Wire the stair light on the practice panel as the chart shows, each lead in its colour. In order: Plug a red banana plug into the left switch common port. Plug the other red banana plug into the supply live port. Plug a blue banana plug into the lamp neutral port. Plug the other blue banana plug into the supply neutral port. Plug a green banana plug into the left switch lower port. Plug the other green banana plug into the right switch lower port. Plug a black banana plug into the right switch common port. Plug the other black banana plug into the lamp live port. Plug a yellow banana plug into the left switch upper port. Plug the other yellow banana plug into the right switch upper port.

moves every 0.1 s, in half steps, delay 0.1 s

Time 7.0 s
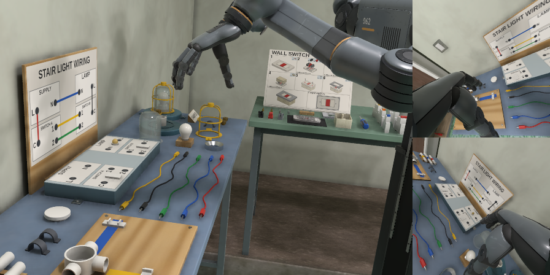C518 R503558620499600500403499476096t517487622i529606624m506607625r482607621e597462656 L501547499500600500597500523096t517513622i529394623m506393625r482393621e587529444

hold
R500494500 L500494500
R500480500e501480497 L500480500e500482500
R500464500e500464500 L500464500e500464500
R502452499e501452497 L502452499e500454500
R503450501e502450492 L502450499e498456501
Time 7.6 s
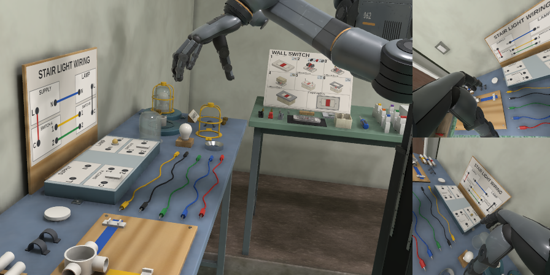C518 R503553620499600500403499476096t517487622i529606624m506607625r482607621e597458655 L501541499500600500597500523096t517513622i529394623m506393625r482393621e587525444

R500454500e502456495 L502454499e498458501
R499464498e497466504 L500466500e500462500
R500480500e494482514 L498482501e504472498
Re497494511
hold
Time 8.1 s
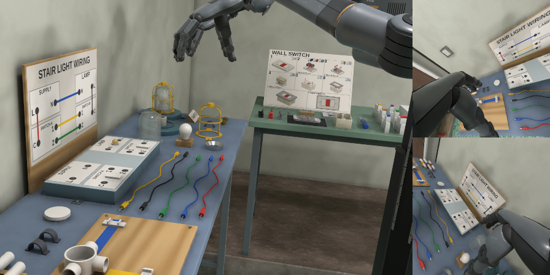C518 R503543620499600500403500476096t517487622i529606624m506607625r482607621e597447655 L501532498500600500597500523096t517513622i529394623m506393625r482393621e587515444

hold
hold
hold
L502498499 B500500494
R500500500 B500500480
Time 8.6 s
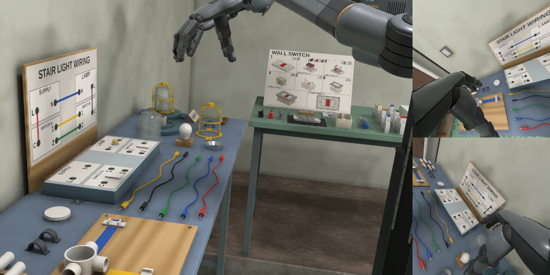C518 R503543620499600500403499476096t517487622i529606623m506607625r482607621e597447655 L501532499500600500597500523096t517513622i529394623m506393625r482393621e587514444

B500500464
R501502506 L498500505 B500500458
L499498507 B500500469
B501500488
R499498494 L502500495 B509500501
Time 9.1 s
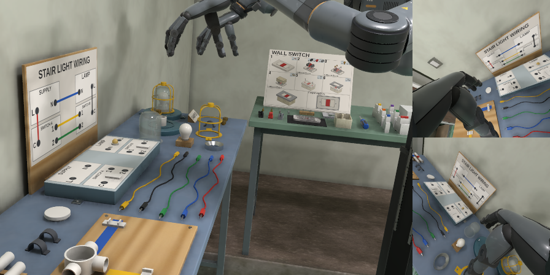C518 R512544636499600500401499487096t517487622i529606623m506607625r482607621e608447660 L496532516500600500599500512096t517513622i529394623m506393625r482393621e575514451

B521500504
B533500503
L485508497 B543500501
B552500500
B558500500
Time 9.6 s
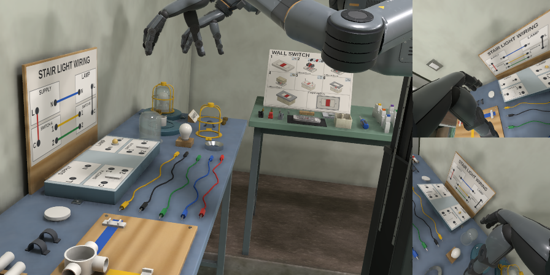C518 R495543632499600501401499487096t517487622i529606623m506607625r482607621e595448658 L481532512500600500599500513096t517513622i529394623m506393625r482393621e563514449

B560500499
B558500499
B554500499
B548500500
B540500500
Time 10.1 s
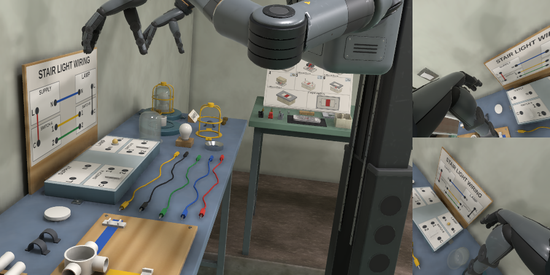C518 R463544628500600500401500487096t517487622i529606623m506607625r482607621e564447654 L449532508501600500599499513096t517513622i529394623m506393625r482393621e531514445

B529500500
B516500500
B504500496
B499500483
R513494502 B499500464
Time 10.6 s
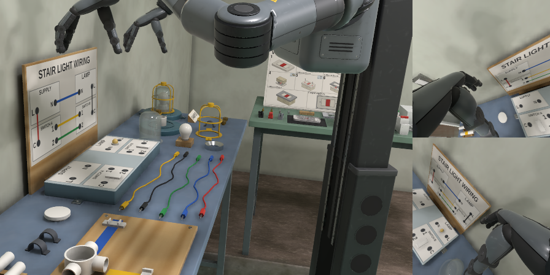C518 R453544628500600500401500487096t517487622i529606623m506607625r482607621e551447653 L438533507501600500599499512096t517513622i529394623m506393625r482393621e518514444

L503498505 B500500447
R495504507 B500500439
L493502508 B500500441
L499500503 B500500451
B500500467
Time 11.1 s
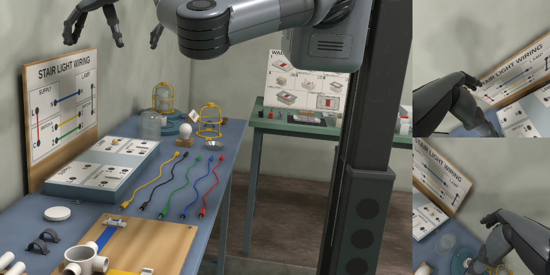C518 R472544653500600500400500507096t517487622i529606623m506607625r482607621e571447657 L433532538501600500600499492096t517513622i529394623m506393625r482393621e500514458

L504498491 B500500487
R498496492 L502500490
L496502493
hold
hold
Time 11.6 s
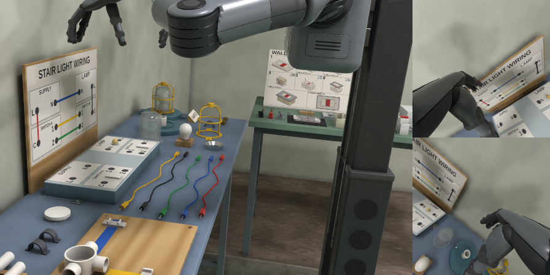C518 R477543656499600501401499511096t517487622i529606623m506607625r482607621e577447658 L434532543500600500599500488096t517513622i529394623m506393625r482393621e495514463

hold
hold
hold
hold
hold
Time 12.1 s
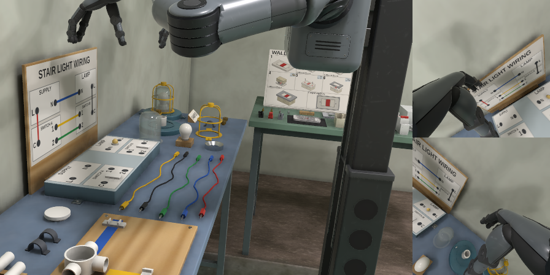C518 R477543657499600500401499511096t517487622i529606623m506607625r482607621e577447658 L434532543500600500599500488096t517513622i529394623m506393625r482393621e495514463

hold
Lm500507500r500502500
Lm500533495r502520501
Lm500555474r504551488
Li500501500m500549458r505561459
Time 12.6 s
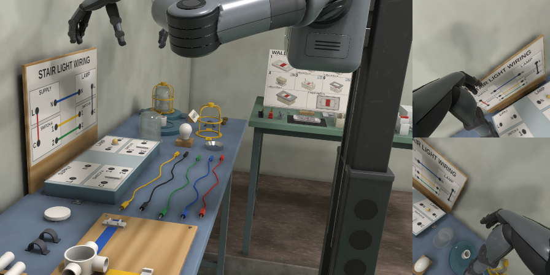C518 R477544657499600500401499511096t517487622i529606623m506607625r482607621e577447658 L434532543500600500599500488090t517513622i529394623m506417622r483408622e495514463

Lm500526462r503541450
Lm500508480
Lm500503492
Lm500501495r500500494
Lr500499496
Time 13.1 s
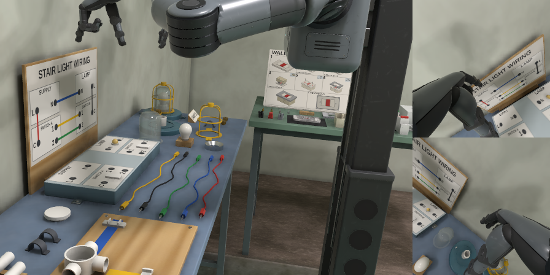C518 R477544657499600501401499511096t517487622i529606623m506607625r482607621e577447658 L434532543500600500599500488071t517513622i529395624m506457578r487461571e495514463

L501504497500498500500r500499497
L502516487500496500500
L506534477502492499500
L510552468502486499500
L516566458502482499500
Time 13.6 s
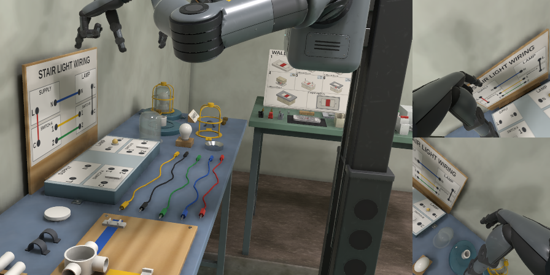C518 R477544657499600500401499511096t517487622i529606623m506607625r482607621e577447658 L434537540501600501600499493071t517513622i529395624m506457575r487460567e497516461

L525578448502480499500e546546464
L534588441503478501500e558550460
L546594437503476501500e565546456
L556594436500474500500e572540452
L568590436502474499500e580536455
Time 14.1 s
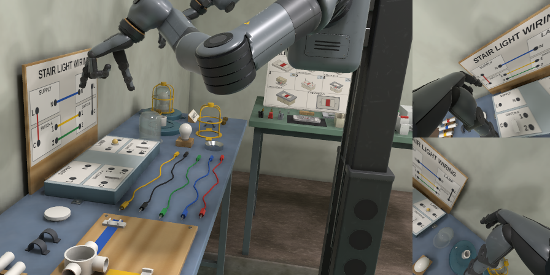C518 R477544657500600500401499511096t517487622i529606623m506607625r482607621e577447658 L444560525500600503599499514071t517513622i529395624m506457575r487460567e511528450

L579586440503476501500e587530456
L585578443503478501500
L589566450503480501500
L588556457503480501500
L585544464504482498500
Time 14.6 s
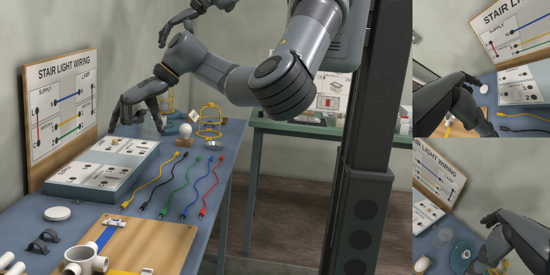C518 R477543656499600500401499511096t517487622i529606623m506607625r482607621e577447658 L466581510499600506594499534071t517513622i529395624m506457575r487460567e534534438

L580534471504486498500
L572524477504488500500
L560516484504490500500
L545512487502492499500
L532508492
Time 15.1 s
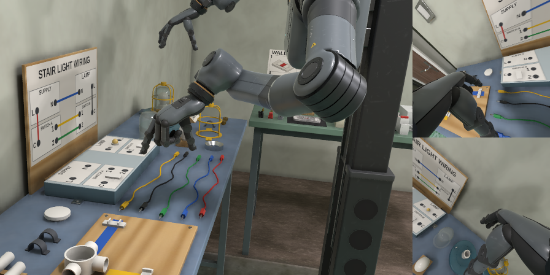C518 R477543657499600500401499511096t517487622i529606623m506607625r482607621e577447658 L486588503498599510589497546071t517513622i529395624m506457575r487460567e552532431

L516504496502498499500
L506500499
L500500500
hold
L500500500
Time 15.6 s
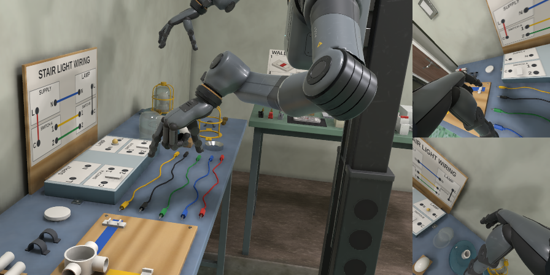C518 R477544657500600501401499511096t517487622i529606623m506607625r482607621e577447658 L489589502498599511588497547071t517513622i529395624m506457575r487460567e556531430

hold
Rr500498500
Rr502475501
Rr505446485
Rr504442459
Rr502464447
Rr500488467
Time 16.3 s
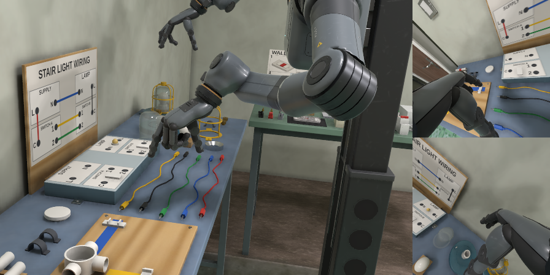C518 R477544657499600501401499511096t517487622i529606623m506607625r487551603e577447658 L489589502498599511588497547071t517513622i529395624m506457575r487460567e556531430

hold
Rr500500495
R501500497t500503501i500497501m500497500 Lt500497501i499508502
R502502490498496501500t500508502i499492501m500491500 L502504499t500492502i499514502
R505504479496492502500t500512502i499489501m500488500 L506508499t500488501i499515498
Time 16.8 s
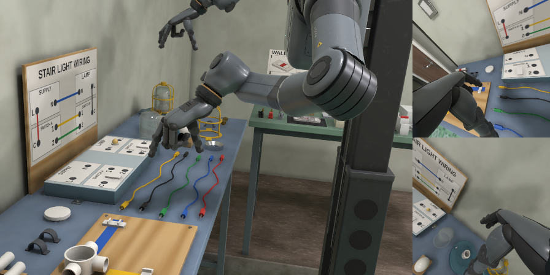C518 R477544656499600501401499511096t517488622i529605624m506606625r487540567e577447658 L489589502498599511588497547069t517512622i529397624m506457575r487460567e556531430

R508508464494486506500t500511501i499488500m500488500 L512516498t500489501i499511495
R512512450491482509500t500511500i499489500m500488500 L517522498t500490497i499510488
R512514442490478510500t500509500i499489500m500488500 L521524498t500489491i499511487
R513516439489476508500t500510500i499489500m500488500 L521524498t500488485i499510490
R512516437490476507500t500510500i499489500m500488500 L519526497t500490487i499510496
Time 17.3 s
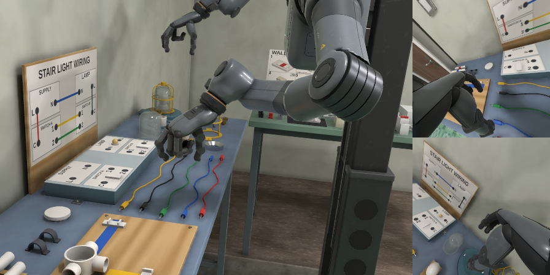C518 R479546646494600494400494497065t517505624i527586625m506587625r487540567e581452662 L492593502498599511588497547038t517493621i527421613m506457575r487460567e558531430

R512516437491476509500t500509500i499488500m500488500 L519528497t500490493i499509499
R512516437490476510500t500509500i499490500m500490500 L520528496t500490498i499505500
R512516437489476508500t500509500m500495500 L521526498498500501500t500489499i499505499
R513516439489476508500t500499500i500498500m500499500 L521526498t500499499m500500499
R512514442489476508500t500510497i499493498m500493498r500500499 L519526497t501494497i499510495m500500497r500500497
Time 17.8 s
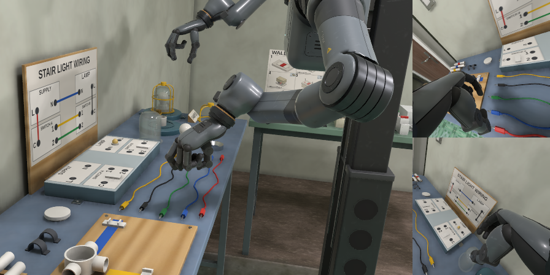C518 R482550628488598483404484475034t517519624i526570625m506570625r487540567e583462668 L498600501498599510588497547015t517476608i526433609m506457575r487460567e563532430

R508512448490480507500t500504500i500499500m500498500r500500501 L516522496t500501500i500501500m500499500r500500499
R508512455492484506500t500507499i500497500m500498500r500501500 L514520497t500498501m500500501r500500501
R508510460494484506500t501515497i500494499m500494498r500500498 L512516498t500499500i500499501r500500501
R508510468494488506500t499500500i500502500m500502500r500499500e496526509 L511512499t501490497i499509496m500500498r500500498
R506508477496492505500t500495501r500500501e497522506 L509510500t500499500i500499501m500499500r500500501
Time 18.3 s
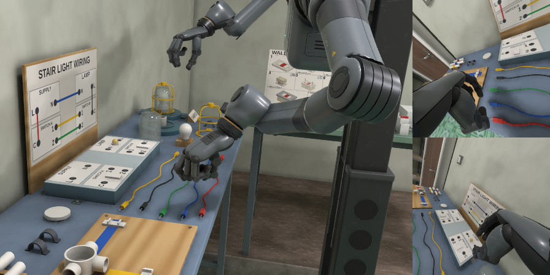C518 R484553614486595473412476460019t517530622i525564624m506565624r487541566e581471672 L502606500498599510588497547010t518473607i525436608m506456575r487460566e566532430

R505506475496490505500e495518507 L507510501m500500501r500500501
R507506476495490503500e491514505 L506508499
R508506477496492502500e495508503 L507508496
R508506482498492501500e494504501 L508512498
R505504488e496500500 L509518500
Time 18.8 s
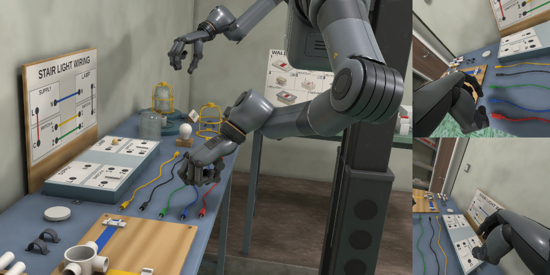C518 R485555608485594468416471454027t517525623i525568624m506569624r487540567e580476674 L505609500498599510588497547009t518472607i526436609m506456575r487460567e567532431

L509520500
hold
L502504499
L500500500
hold
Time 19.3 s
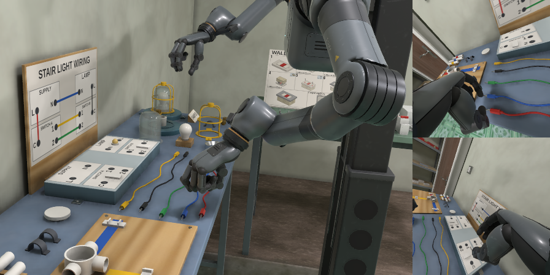C518 R486555606486594468417471452027t517525623i525568624m506569624r487540567e579476674 L506612500498599510588497547009t518472607i526436609m506456575r487460567e568534431

hold
Le493498499
hold
R501500502
hold
hold
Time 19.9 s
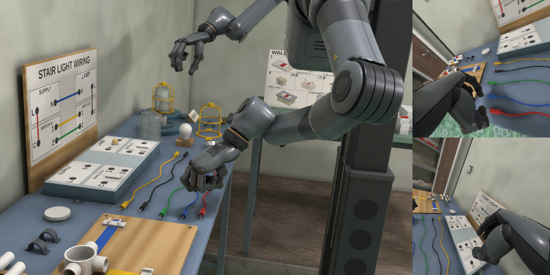C518 R486556606486594468417471452027t517525623i525568624m506569624r487540567e580476674 L506612500498599510588497547009t518472607i526436609m506456575r487460567e567533431

R501500497 L500508500
R501500497499498498500 L500516500
hold
L500504500502498499500
R500500500500500500500
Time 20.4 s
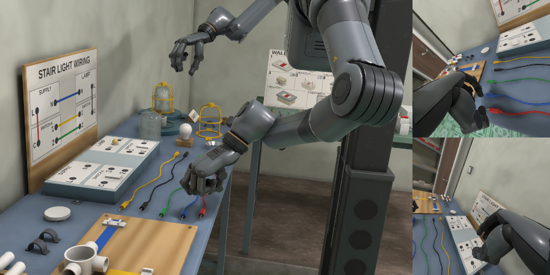C518 R486556606486593467417471452027t517525623i525568624m506569624r487540567e579476674 L506614500498599510588497547009t518472607i526436609m506456575r487460567e567534432

hold
hold
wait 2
R499500498501498502500
R498502496503496501500
R499506494503494501500
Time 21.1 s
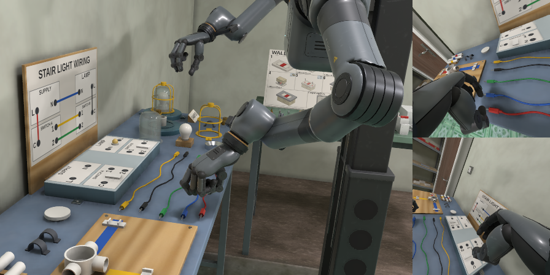C518 R486556606486593467418471451027t517525623i525568624m506569624r487541567e579476674 L506614500498599511588497548009t518472607i526436609m506456575r487460567e568534432

R500508491504490503500
R499508485505486502500
R499510480505484502500
R502512474504482503500e469508505
R503514467501482502500e467516506
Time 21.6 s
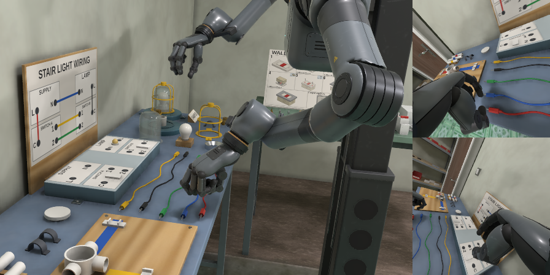C518 R486558603488595470424472441027t517525623i525568624m506569624r487541567e572474674 L506614500498599511588497548009t518472607i526436609m506456575r487460567e568534432

R509518457499478503500e462522505
R509516452497476504500e462526505
R511514449495476503500e463532504
R514514445494478501500e466540505
R516510441490480503500e472548503
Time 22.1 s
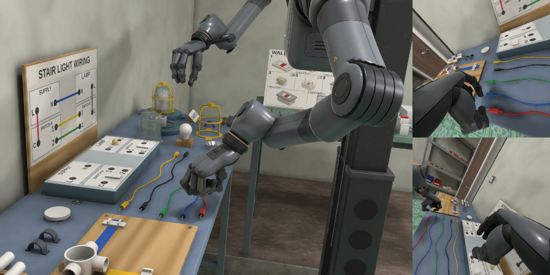C518 R488562591492594467438470428028t517525623i525568624m506569624r487541567e563481675 L506614500498599511588497548009t518472607i526436609m506456575r487460567e568534432

R517508443488480504500e476554502
R516506449488484504500e485560501
R513502452486486503500e491564500
R511500458486490503500e499564498
R509498466486494503500e508562498
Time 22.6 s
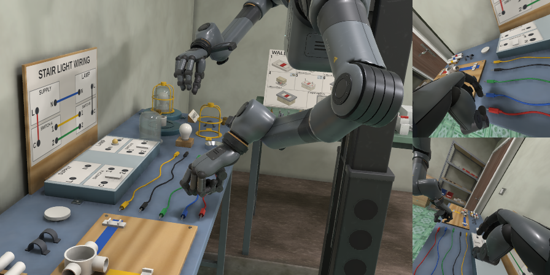C518 R492564576496590457452460422028t517525623i525568624m506569624r487541567e557496676 L506614500498599511588497548009t518472607i526436609m506456575r487460567e568534432

R505498475487496505500e517562498
R502498483488498504500e520560496
R499498489490502503500e522550495
R497500495490504503500e524544494
R496502500492504502500e524538494
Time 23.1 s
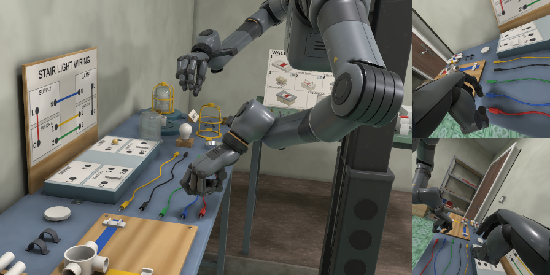C518 R493564569494585447456451425028t517525623i525568624m506569624r487541567e561511675 L506614500498599511588497548009t518472607i526436609m506456575r487460567e568534432

R496502505495504503500e524532494
R496502505496504502500e522528495
R497502504498504501500e516518496
R499500503e507510496
R498500501500502500500e504504500
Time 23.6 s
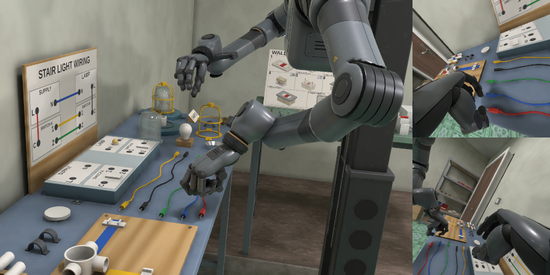C518 R492564570491582444454446429028t517525623i525568624m506569624r487541567e567519674 L506614500498599511588497548009t518472607i526436609m506456575r487460567e568534432

hold
hold
hold
L500508500
L500516500
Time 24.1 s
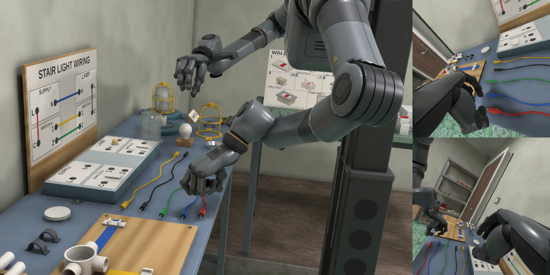C518 R492564570490582444453446430028t517525623i525568624m506569624r487541567e567520673 L506615500498599511588497548010t518472607i526436609m506456575r487460567e568534432

L500526500
L499530498497498499500
L500522500
L500512500500500500500
L500506500
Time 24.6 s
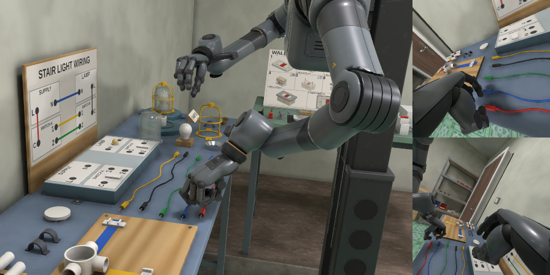C518 R492564570490582444453446430028t517525623i525568624m506569624r487541567e567520673 L506621500498600510588497548010t518472607i526436609m506456575r487460567e568538434

hold
hold
hold
L501508502
L503516501
L503520501
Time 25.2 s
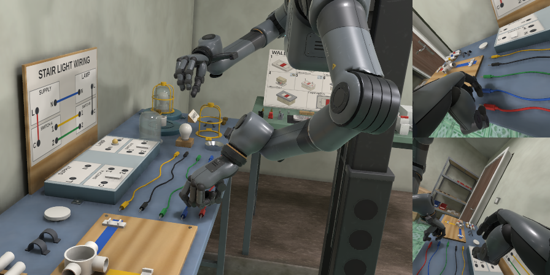C518 R492564570490582444453446430028t517525623i525568624m506569624r487541567e567520673 L506623500498599510588497548010t518472607i526436609m506456575r487460567e568538434

L503522501500502500500
L503522501
L500520500
L500516500
L500512500e495504503
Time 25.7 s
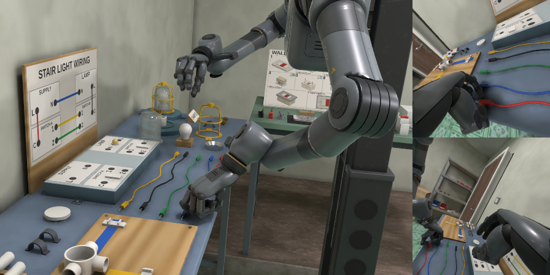C518 R492564570490582444453446430028t517525623i525568624m506569624r487541567e567520673 L507628500498599510588497547010t518472607i526436609m506456575r487460567e568541436

L500506500e494500501
Le496500500
hold
hold
Lt500497500i500502500
Lt500495500i500504500
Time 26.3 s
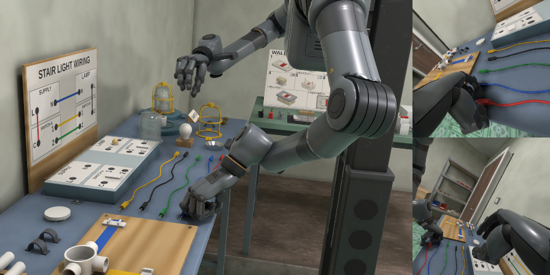C518 R492564570490582444453446430028t517525623i525568624m506569624r487541567e567520673 L507629500498599510588497547009t518472607i526436609m506456575r487460567e568541436

Li500504500
Li500504500
Li500504500
Lt500503500i500500501
R500500500 Lt500500499i500501499m500500499r500500499
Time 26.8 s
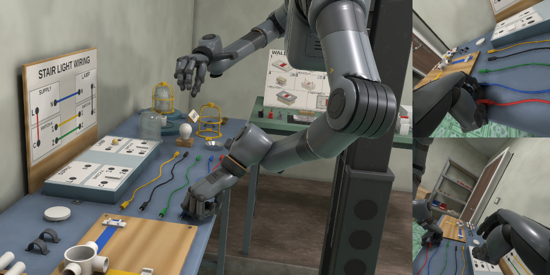C518 R492564570490582444453446430028t517525623i525568624m506569624r487541567e567520673 L507629500498599510588497547003t518468607i525441609m506456575r487460567e568541436

Lt501496498i500504498m500500497r500500497
Lt501493498i500506497
Lm500500497r500500497e530510513
Lt500494498i499506498m500500497r500500497e560520527
Lm500500497r500500497e571524535
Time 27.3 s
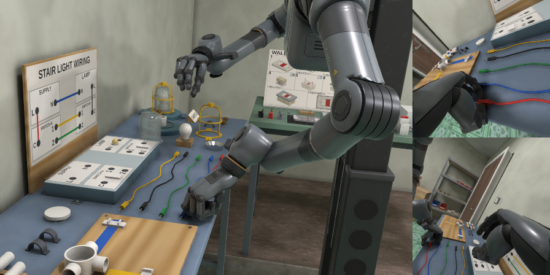C518 R492564570490582444453446430028t517525623i525568624m506569624r487541567e567520673 L507629500499599510588496547001t518467607i525443608m506456571r487460563e570542437

Lt501494498m500500497r500500497e570524542
Lt501494498m500500497r500500497e571522548
Le568520554
Lt501494498i499506497m500500497r500499498e566518560
L502502499e562516564
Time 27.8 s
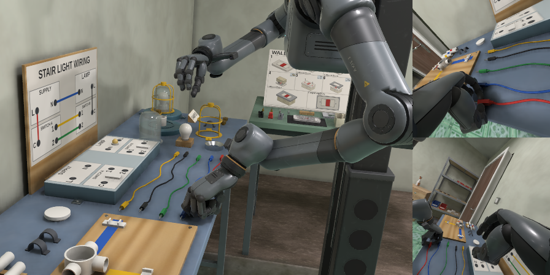C518 R492564570490582444453446430028t517525623i525568624m506569624r487541567e567520673 L507629500498599510588497547000t517467607i525443608m506456567r487460558e589548449

Le542510548
hold
L502500499
L500496500t501495499i499505498m500499500r500499500
L500488500t501497499i500503499r500499501
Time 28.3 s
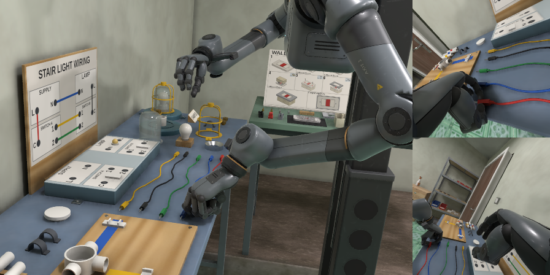C518 R492564570490582444453446430028t517525623i525568624m506569624r487541567e567520673 L507629500498600510588497547000t517467607i525444608m506456565r487459557e598549458

L501480502m500500502r500500502
L501470502t501496499i499504498
L498460501
L496454502504500498500t501494498i499506497
L493452504507504496500m500500499r500500499
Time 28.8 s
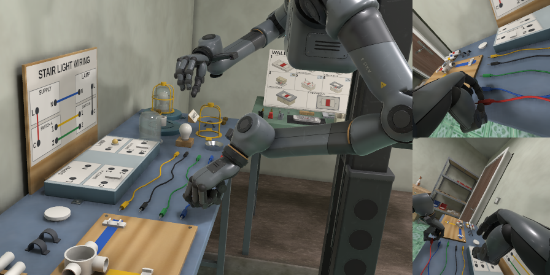C518 R492564570490582444453446430028t517525623i525568624m506569624r487541567e567520673 L507621500498599510588497547000t517466607i525444609m506456567r487458559e599548457

L485458510515508494500t502493497i500507496m500500498r500499499e485488472
L477466517526512493500t502492497i500508496m500499498r500499498
L471472518529514491500t502493497i500507496m500499498
L472476520531514490500t501496499i499505498
L470478521533516489500i500504498
